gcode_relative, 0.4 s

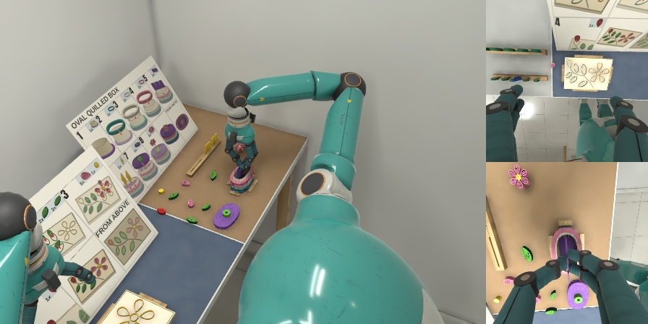R 387 -377 84, -3 -1 -100, -100 -1 3, 0, tips 0 -7 145, 12 7 146, -12 8 146. L 400 277 260, 0 0 -100, 0 -100 0, 126, tips 0 75 145, 12 -74 147, -12 -74 147. Base. Camera -52 467 915, 34 -67 -66, -89 -45 -1

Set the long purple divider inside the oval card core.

T1 G91 G1 X-0.1 Y0.2 Z-10.0
